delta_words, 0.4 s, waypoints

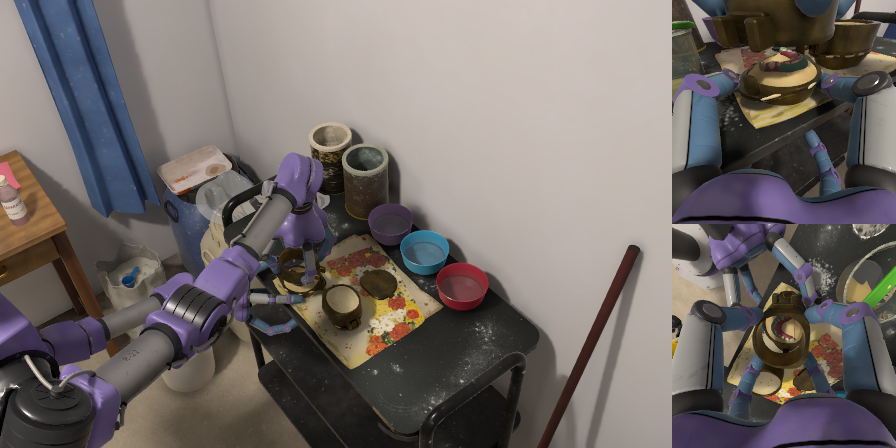R -169 1284 1158, -11 99 -1, 92 11 38, 85, tips 0 -52 178, 52 0 178, 1 53 178, -54 0 178. L -191 1409 1156, 98 18 7, 17 -69 -70, 111, tips 0 68 179, 68 -2 179, 0 -62 178, -62 0 178. Camera 2176, -4 71 70, 100 6 0

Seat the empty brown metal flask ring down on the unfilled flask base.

R right 3 down 12 away 1 tipaway 0 close 14t500515495i479497494m497478493r523501493 L right 0 tipaway 0 close 3t500497500i495502500m500500500r500500500
